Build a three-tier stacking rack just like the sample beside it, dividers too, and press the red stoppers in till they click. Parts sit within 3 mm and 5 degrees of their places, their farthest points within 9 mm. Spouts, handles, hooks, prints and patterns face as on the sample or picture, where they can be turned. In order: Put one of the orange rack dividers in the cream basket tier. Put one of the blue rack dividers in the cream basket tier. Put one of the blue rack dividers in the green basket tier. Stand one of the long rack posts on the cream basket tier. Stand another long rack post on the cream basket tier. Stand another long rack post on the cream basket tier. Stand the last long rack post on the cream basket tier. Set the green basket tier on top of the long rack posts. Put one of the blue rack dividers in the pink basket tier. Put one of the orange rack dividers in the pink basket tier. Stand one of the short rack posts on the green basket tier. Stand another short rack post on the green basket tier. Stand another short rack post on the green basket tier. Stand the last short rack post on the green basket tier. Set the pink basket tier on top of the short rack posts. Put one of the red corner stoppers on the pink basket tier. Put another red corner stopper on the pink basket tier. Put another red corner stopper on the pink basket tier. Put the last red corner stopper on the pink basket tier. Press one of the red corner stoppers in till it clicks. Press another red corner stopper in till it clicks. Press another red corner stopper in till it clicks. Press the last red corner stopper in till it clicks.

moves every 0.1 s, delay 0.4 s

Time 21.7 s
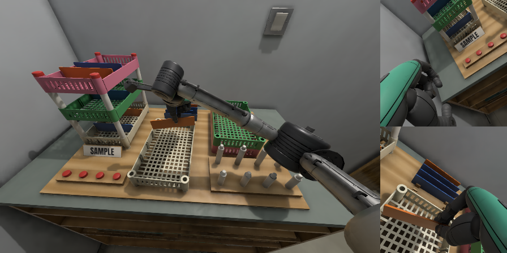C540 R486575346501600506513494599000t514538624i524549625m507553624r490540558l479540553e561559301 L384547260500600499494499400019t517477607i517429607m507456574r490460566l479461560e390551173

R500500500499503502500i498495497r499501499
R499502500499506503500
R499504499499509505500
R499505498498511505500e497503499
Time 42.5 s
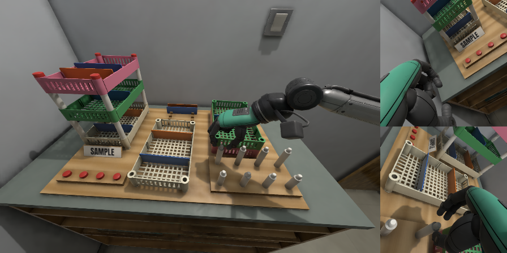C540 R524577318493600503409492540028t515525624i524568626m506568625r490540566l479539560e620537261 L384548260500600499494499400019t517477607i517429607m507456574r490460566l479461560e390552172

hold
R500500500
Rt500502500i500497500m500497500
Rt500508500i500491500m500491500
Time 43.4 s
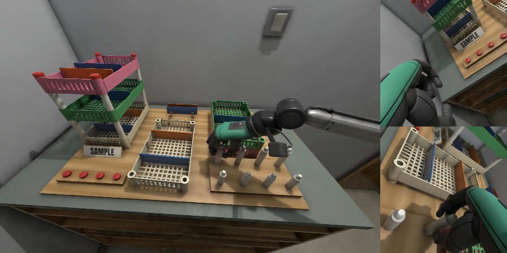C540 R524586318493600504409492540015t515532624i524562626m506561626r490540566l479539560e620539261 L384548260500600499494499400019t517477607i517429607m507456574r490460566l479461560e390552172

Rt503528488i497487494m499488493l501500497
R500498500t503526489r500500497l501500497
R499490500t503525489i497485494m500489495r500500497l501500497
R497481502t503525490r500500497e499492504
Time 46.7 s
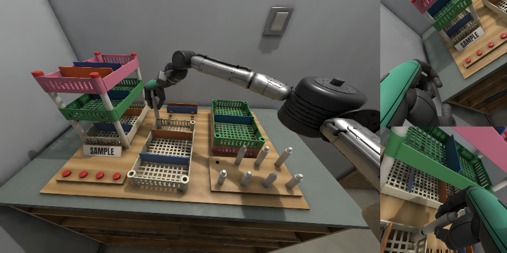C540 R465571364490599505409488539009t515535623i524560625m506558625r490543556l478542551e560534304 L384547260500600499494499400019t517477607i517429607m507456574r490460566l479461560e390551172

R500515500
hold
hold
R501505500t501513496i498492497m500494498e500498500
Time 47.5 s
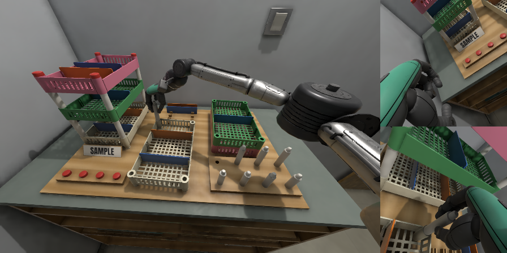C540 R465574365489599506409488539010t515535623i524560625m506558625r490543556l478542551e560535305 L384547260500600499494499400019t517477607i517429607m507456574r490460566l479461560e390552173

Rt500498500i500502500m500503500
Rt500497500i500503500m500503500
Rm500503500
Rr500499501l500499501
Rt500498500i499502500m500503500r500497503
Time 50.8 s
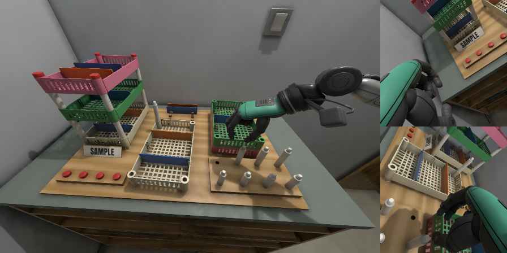C540 R540570318492600503409491540028t515525625i524568625m506568625r490540566l479539559e624536248 L384548260500600499494499400019t517477607i517429607m507456574r490460566l479461560e390552173

hold
R500507501
R501516502501500499500
R501525502
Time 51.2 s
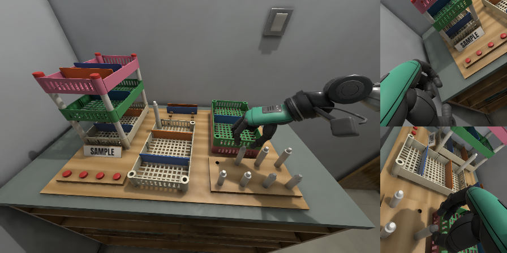C540 R542571316492600503409492540028t515525625i524568625m506568625r490540566l479539559e625536246 L384548260500600499494499400019t517477607i517429607m507456574r490460566l479461560e390552172

R501528501
R500526500
R500521500
R500512500
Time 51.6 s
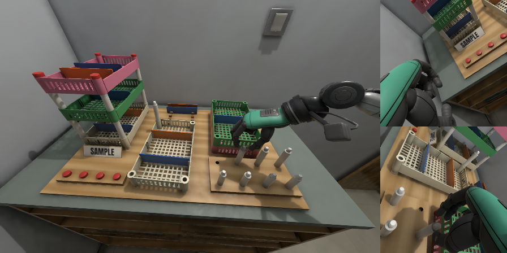C540 R542579317493600503409492540028t515525625i524568625m506568625r490540566l479539559e625536246 L384548260500600499494499400019t517477607i517429607m507456574r490460566l479461560e390552172

R500504500
hold
Rt500504500i500497500m500498501
Rt500506500i500492500m500492501
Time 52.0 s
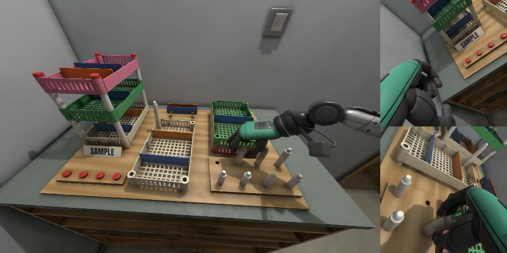C540 R542586317493600503409492540028t515525625i524568625m506568625r490540566l479539559e625537246 L384548260500600499494499400019t517477607i517429607m507456574r490460566l479461560e390552172

Rt500506500i500492500m500490500
Rt500505500m500494500
Rt500505500i500496500m500496500
Rt501506498i499497499m500497499r500500499
Rt502516494i498492497m500492496r500500497l500501498
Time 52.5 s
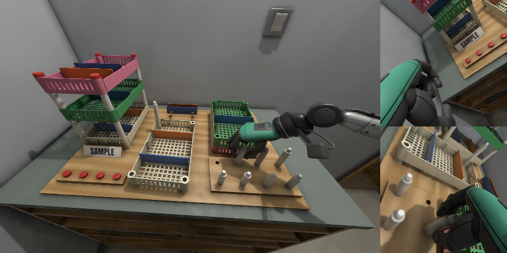C540 R542586317493600504409492540016t515530625i524561626m506561626r490540566l479539559e625537246 L384548260500600499494499400019t517477607i517429607m507456574r490460566l479461560e390552172

Rt503525490i498487495m499488494l501500497
R500498500t503526490i498487495m499489494r500500497l501501497
R500490500t503525489i497486494m500489494r500500497l501501497
R498479502t503526489i497484494
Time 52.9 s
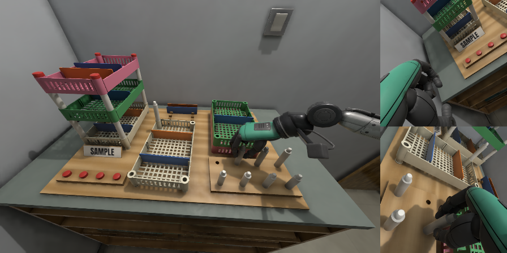C540 R542586317493600504409492540012t515532625i524560626m506559626r490540566l479539559e625537246 L384548260500600499494499400019t517477607i517429607m507456574r490460566l479461560e390552173

R491467510m500490495r500500497l500500498
R484460517l500500498
R480456522m499489495r500500497l500500498
R478457525e485490540
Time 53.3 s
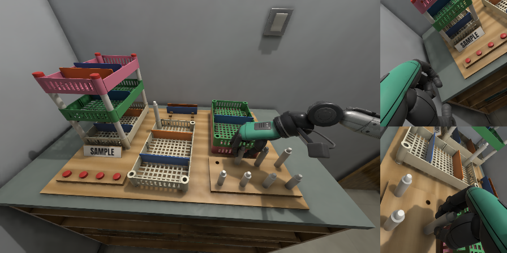C540 R542583317493600504409492540009t516535624i524560625m506556624r491540562l479540555e625537246 L384548260500600499494499400019t517477607i517429607m507456574r490460566l479461560e390552172

R473464530t502524490i495485494m499490495r499501498l500501498
R469473534500500500500t502523491
R466488537t502522492i496486495m500491496
R465501540t503522491i498485494r500501499l500501499
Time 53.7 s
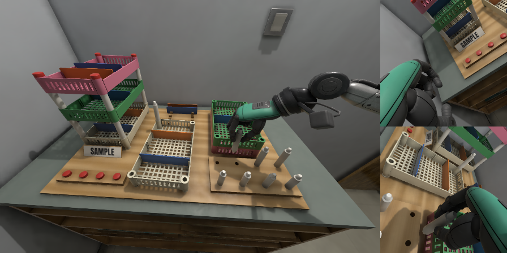C540 R535565325493600503409492540008t515535624i526559625m506556625r491540558l479540553e621535260 L384548260500600499494499400019t517477607i517429607m507456574r490460566l479461560e390552172

R464511540e467497538
R464515540
R466516539t502522492r500502499
R468517537
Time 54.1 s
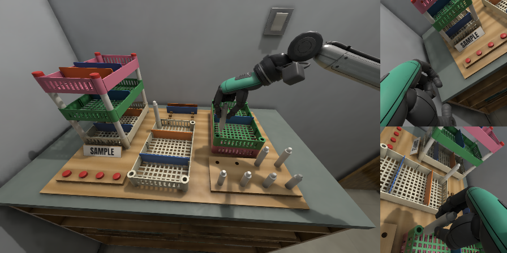C540 R523558338493600503408493540009t515535624i524560626m505556625r490541557l479541551e609532278 L384547260500600499494499400019t517477607i517429607m507456574r490460566l479461560e390551173

R476517529t502521492i496486495m499492496
R484515518t503521492i496487495
R494510508t503520492
Rm500493497
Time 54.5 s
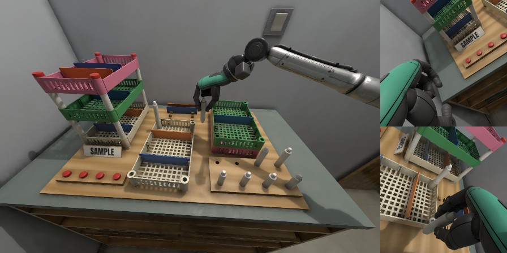C540 R507565356493600502408493540009t515534624i525559625m506557625r490543556l478542551e595532292 L384548260500600499494499400019t517477607i517429607m507456574r490460566l479461560e390552172

Rt503522492i497486495m501492497
R500500500t504523491i497485494m500491496
Rt504524491
R500502500500500501500t503522491m500492496
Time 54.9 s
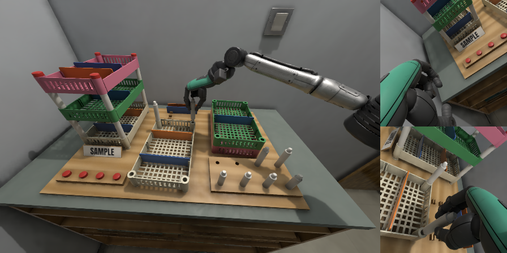C540 R503569361493600503409492540009t515534624i524559625m505556625r490543556l478542551e590534295 L384548260500600499494499400019t517477607i517429607m507456574r490460566l479461560e390552172

R501504500500500503500t503521492
R501507501500500503500
R501509500500500502500i496486494
R500511500t503520493i496486495m499493497
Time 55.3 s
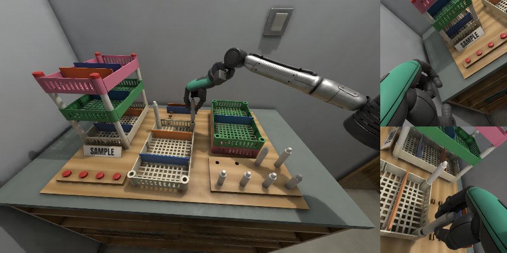C540 R503569361493600503409492540008t515535624i525559625m505556625r490543556l478542551e590534295 L384548260500600499494499400019t517477607i517429607m507456574r490460566l479461560e390552172

R500511500
R500514500e500502500
R501516500
R501516501t503521492i497484494m500492496 L500500501
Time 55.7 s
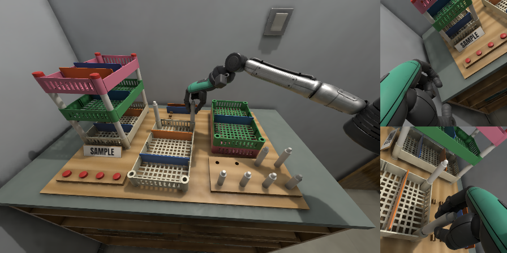C540 R503572361490599503409489540009t515534624i524560625m506557625r490543556l478542551e591536294 L384548260500600499494499400019t517477607i517429607m507456574r490460566l479461560e390552172

Rt503523491i497483493m500491496
Rt503524490i497482493m500491496
R500511500t503525490
hold
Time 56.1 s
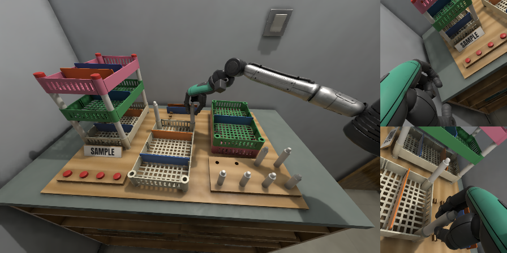C540 R503575362489599504409488540009t515535624i524560626m505556625r490543556l478542551e592537295 L384548260500600499494499400019t517477607i517429607m507456574r490460566l479461560e390552173

R500510500t502519493i497486495m500493497
R500506500t501506498i499495499m500497499
R500502500t500499500i499500500m500501500
R500501500t500499500i499501500m500501500
R500501500t500499500i500502500m500502500
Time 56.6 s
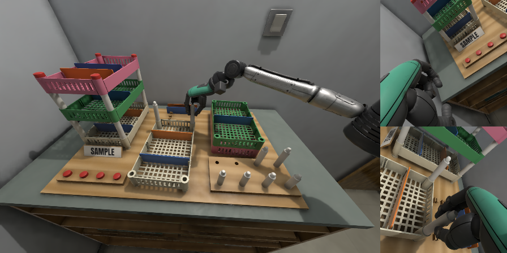C540 R503575362489599504409488540008t515535624i525560626m506556625r490543556l478542551e591537294 L384548260500600499494499400019t517477607i517429607m507456574r490460566l479461560e390552173

Rt500498500i500502500m500502500
R500500500t500496500i500504499m500507500r500499501l500499501
Rt500495500i499504499m500508500r500499502
Rt500498500i499502499m501506500r500498506l500499504
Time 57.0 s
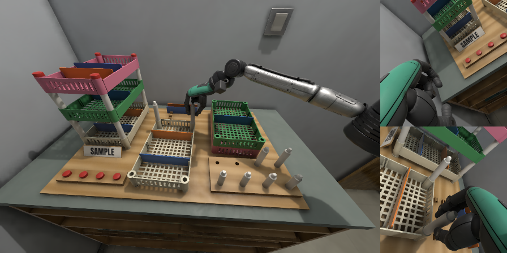C540 R503575361490599503409489540012t515533624i525562626m505558625r490543556l478542551e592537294 L384548260500600499494499400019t517477607i517429607m507456574r490460566l479461560e390552172

Ri499500500r500499504l500499503
Rt500497500i500503500m501503500r500499507l501499506
R500498500t500496501m500503501r500499505
R500494500t500497500i500502500m500502500r500499503l501499504
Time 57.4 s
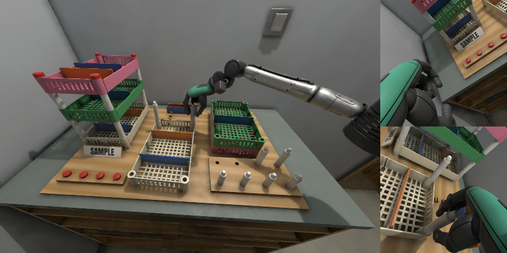C540 R503575361490599503409489540023t515528624i524566625m506566625r490542558l478541552e591537294 L384548260500600499494499400019t517477607i517429607m507456574r490460566l479461560e390552172

R500486500t500499500r500500502l500500502
R501477499500501500500l500500501
R503464497500502500500
R508455494500503500500e505481496
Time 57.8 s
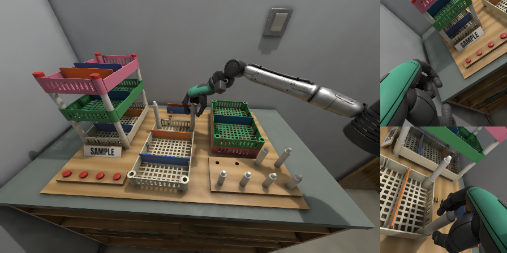C540 R503574361490599503409489540028t515525624i524568625m506569625r490540565l479539559e591537294 L384548260500600499494499400019t517477607i517429607m507456574r490460566l479461560e390552172

R520461484500504499500e518483487
R532476474499505499500e531491477
R541493467499505500500e539498468
R544504466499505500500
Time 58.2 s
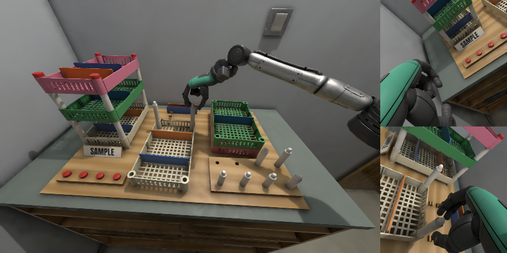C540 R505561360490599504410489542028t515525624i524568625m506569625r490541566l479539559e592532293 L384548260500600499494499400019t517477607i517429607m507456574r490460566l479461560e390552172

R545510465500505499500
R544512465499504499500
R543512465499504499500
R543514465499505499500
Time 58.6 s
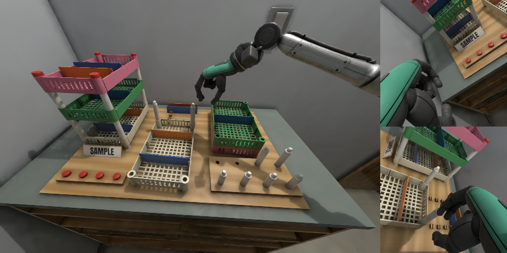C540 R519556349490599504413489548028t515525624i524568625m506569625r490541566l479539559e606530281 L384548260500600499494499400019t517477607i517429607m507456574r490460566l479461560e390552172

R543516465499505499500
R543518466499505499500
R541520467499505499500
R539521469499504500500
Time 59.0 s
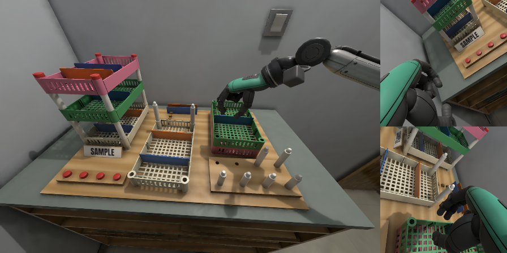C540 R537560334492600505417490554028t515525624i524568625m506569625r490541566l479539559e620533262 L384548260500600499494499400019t517477607i517429607m507456574r490460566l479461560e390552172

R531518475499503500500e506506453
R522513482499503499500e502506467
R511507491
hold
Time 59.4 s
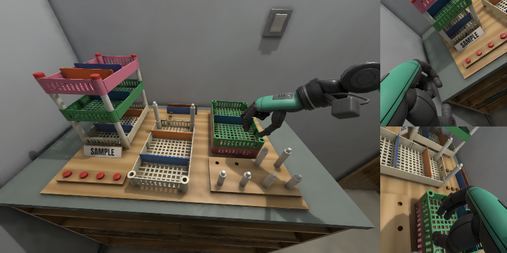C540 R553568321493600505420491560028t515525624i524568625m506569625r490541566l479539559e626536239 L384548260500600499494499400019t517477607i517429607m507456574r490460566l479461560e390552172

hold
R500500500
hold
R501504500
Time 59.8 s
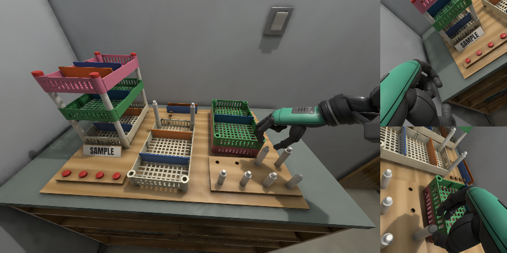C540 R559571316493600505422492562028t515525624i524568625m506569625r490541566l479539559e626536229 L384547260500600499494499400019t517477607i517429607m507456574r490460566l479461560e390551172

R501512500
R502520500
R501526500
R500527500
R500525500501500500500
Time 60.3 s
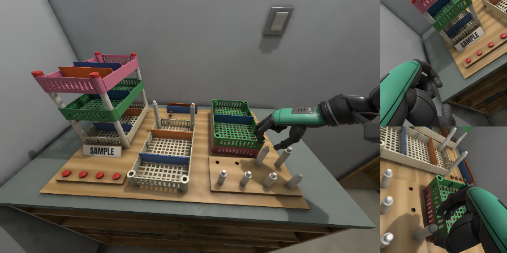C540 R560572316494600505422492562028t515525624i524568625m506569625r490541566l479539559e626536229 L384547260500600499494499400019t517477607i517429607m507456574r490460566l479461560e390551173

R500517499
R500508499
hold
hold
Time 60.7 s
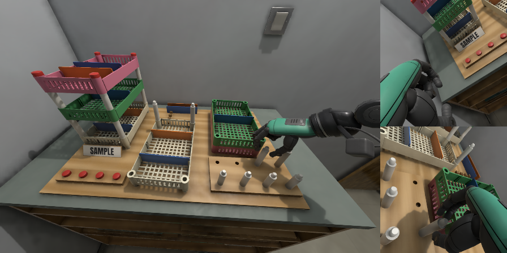C540 R560582316494600504422492562028t515525624i524568625m506569625r490541566l479539559e626536228 L384547260500600499494499400019t517477607i517429607m507456574r490460566l479461560e390551172

Rt500505500i500495500m500496500
Rt500510500i500490500m500490500
Rt500508500i500492500m500492500
Rt501506498i499497499m500498499r500500499
Rt502515494i498494497m499495497r500500497l500500498
